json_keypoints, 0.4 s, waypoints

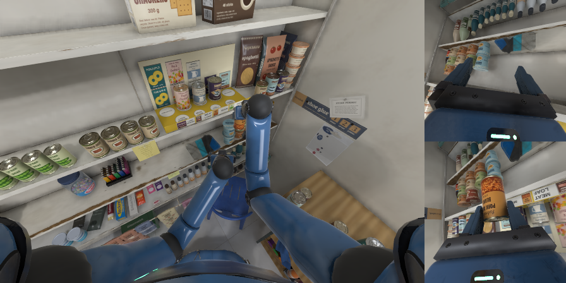R 634 -128 478, 69 5 -72, -7 100 0, 52. L 545 -44 295, 73 -3 -68, 4 100 0, 94. Base. Head 0 49. Camera 109 0 903, 66 0 -75, 0 -100 0
{"right": {"points": [550.3, -133.9, 563.9, 636.2, -164.2, 477.8, 631.1, -92.5, 477.6]}, "left": {"points": [457.4, -40.6, 377.2, 547.2, 12.7, 295.2, 542.7, -101.2, 295.3]}, "base": [0.0, 0.0, 0.000], "head": [0.001, 0.851]}

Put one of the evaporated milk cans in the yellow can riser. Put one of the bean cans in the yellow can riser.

{"right": {"points": [626.5, -61.0, 613.6, 710.1, -92.2, 527.5, 710.3, -30.0, 527.7]}, "left": {"points": [411.6, -20.7, 280.8, 509.2, 8.6, 195.6, 475.1, -100.1, 195.3]}}
